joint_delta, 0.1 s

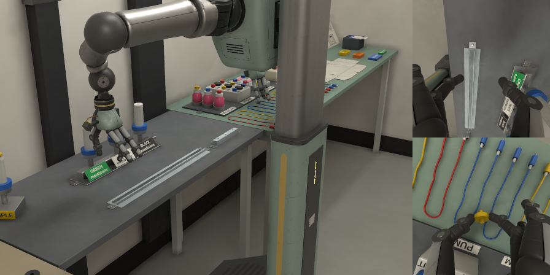R joints 80 71 -120 72 -68 3 -23, 337 -633 60, -29 -11 -95, -44 90 3, 23, tips 0 -20 145, 23 79 144, 0 20 147, -23 79 145. L joints 102 83 -126 126 -71 -12 -50, 329 407 151, -3 1 -100, 100 0 -3, 65, tips 0 42 145, 23 -103 129, 0 -41 147, -23 -103 129. Torso joints 794. Base. Camera -738 1492 806, 51 -77 -38, -84 -55 -1

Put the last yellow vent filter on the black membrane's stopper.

R520529523604493458524485t500509497i500499501m500488495r500500500 L500500500499500500500501t500501499i500500500m500500500r500500500 B500500500
